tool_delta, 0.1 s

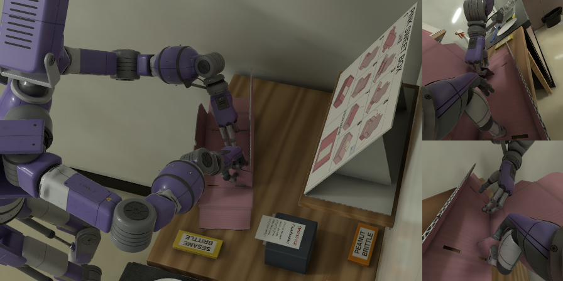R 26 1431 1199, 43 90 -2, 39 -17 91, 0, tips 15 37 105, 19 50 109, 7 46 61, -10 43 56. L -6 1429 1350, 17 99 -3, -25 7 97, 78, tips 15 0 125, 24 -93 126, 6 -94 126, -10 -41 65. Base. Camera 2304, -3 73 68, 100 4 0

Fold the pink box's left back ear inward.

R505498508501501500501t506523484i505480481m500499501r500499501 L496521494505506483502t500501500i500499500m500499500r500501501 B500500500
